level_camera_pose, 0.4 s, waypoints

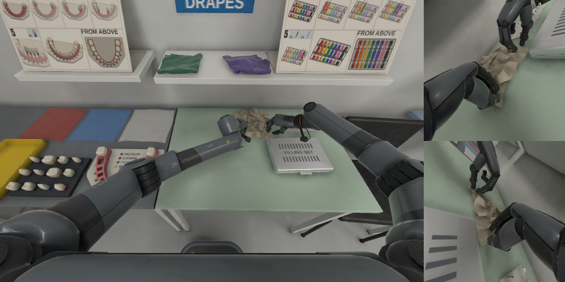R 316 608 541, -12 96 24, -82 -23 52, 12, tips 17 32 123, 25 61 124, 6 60 124, -13 40 67. L 146 611 514, 8 99 11, -52 13 -85, 5, tips 17 -37 122, 25 -58 124, 6 -58 124, -13 -40 66. Base. Head 0 52. Camera 1421, 0 79 61, 100 0 0
R579652385488596524418477552012t500500500i500500500m500500500r500500500 L536653379508599511448513415005t500500500i500500500m500500500r500500500 B500500500 E500500

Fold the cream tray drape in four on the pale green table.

R579654385488596524418477552002t500505499i500497500m500497499r500500499 L537655379508599511448513415009t500503501i500498501m500498501r500500501
